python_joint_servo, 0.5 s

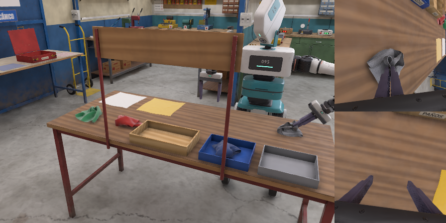R joints 95 59 -83 107 96 -100 51, 434 -286 953, 0 0 -100, -4 -100 0, 102. L joints 78 75 -95 103 129 -59 10, 410 231 852, 0 -70 -71, 0 -71 70, 4. Torso joints 313. Base. Camera 1971 86 1523, -85 -36 -39, -39 92 0
right.servo_j([1.659, 1.026, -1.443, 1.875, 1.676, -1.753, 0.897])
right.gripper.move(0.102)
left.servo_j([1.367, 1.313, -1.657, 1.801, 2.254, -1.027, 0.172])
left.gripper.move(0.004)
torso.move(0.313)
base.move(0.000, 0.000, 0.000)

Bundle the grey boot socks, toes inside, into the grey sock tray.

left.servo_j([1.328, 1.312, -1.661, 1.749, 2.274, -1.025, 0.104])
left.gripper.move(0.000)
